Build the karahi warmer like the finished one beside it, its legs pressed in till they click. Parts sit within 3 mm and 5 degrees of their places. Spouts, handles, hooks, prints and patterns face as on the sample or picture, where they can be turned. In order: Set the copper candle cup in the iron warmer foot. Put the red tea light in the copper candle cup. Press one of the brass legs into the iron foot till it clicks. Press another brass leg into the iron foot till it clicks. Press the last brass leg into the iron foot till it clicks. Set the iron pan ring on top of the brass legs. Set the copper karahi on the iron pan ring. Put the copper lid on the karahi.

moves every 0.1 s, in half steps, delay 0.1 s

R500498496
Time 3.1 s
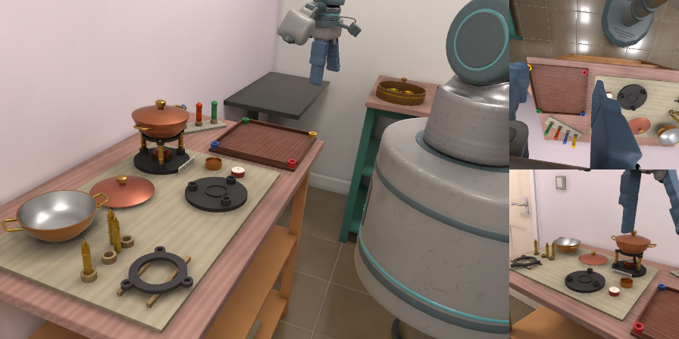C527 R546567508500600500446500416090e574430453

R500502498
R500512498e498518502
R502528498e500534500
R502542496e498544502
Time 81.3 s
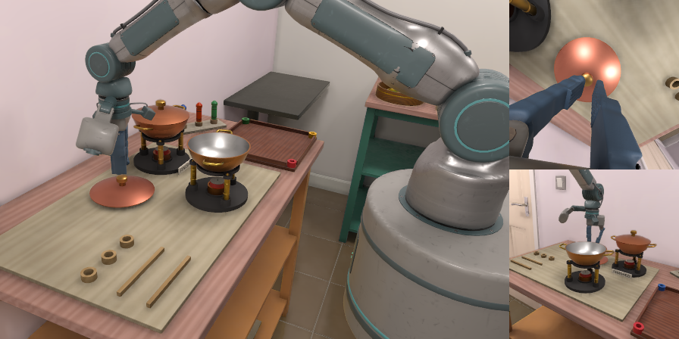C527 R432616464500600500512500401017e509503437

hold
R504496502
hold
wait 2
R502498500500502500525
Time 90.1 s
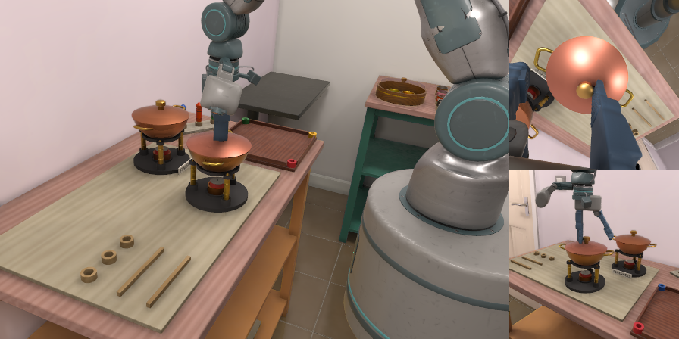C527 R490592469500600501511501401090e549461434

R504456492
R513444487
R529440479
R539442476
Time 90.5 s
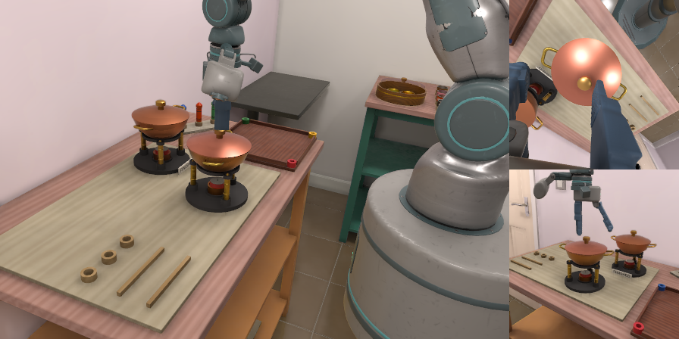C527 R491583467500600501511501401090e556455429

R545454476
R537468480
R525480487
R514488493
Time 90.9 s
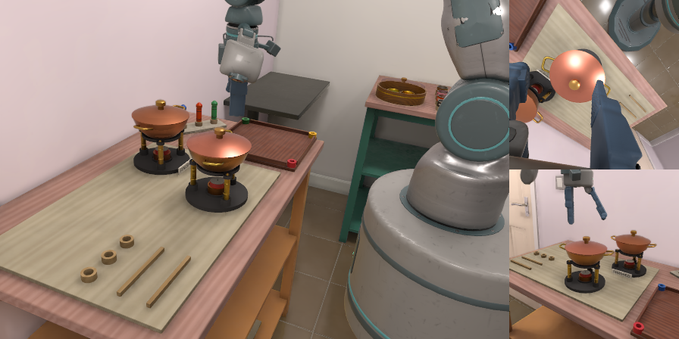C527 R499574463499600502511502401090e564451425

hold
R504496498
hold
hold
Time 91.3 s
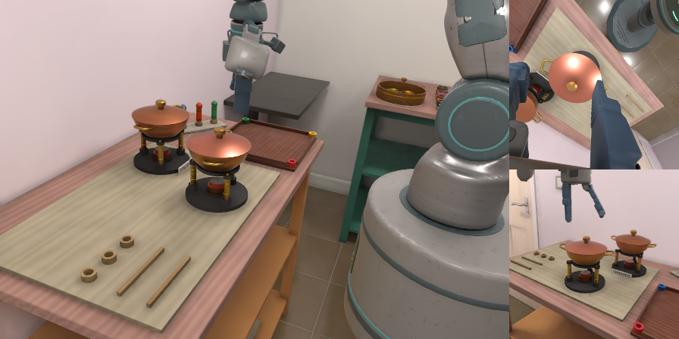C527 R501573462500600501511501401090e566451424

hold
hold
hold
hold
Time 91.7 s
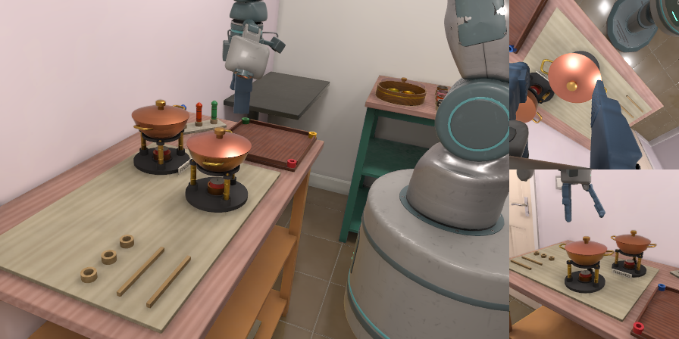C527 R501573462500600501511501401090e566451424

hold
hold
hold
hold
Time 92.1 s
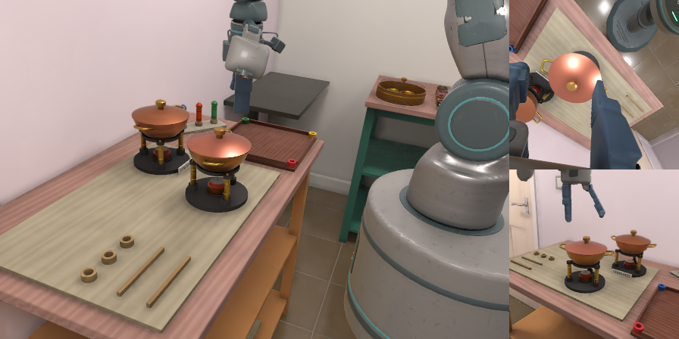C527 R501573462500600501511501401090e566451424

done
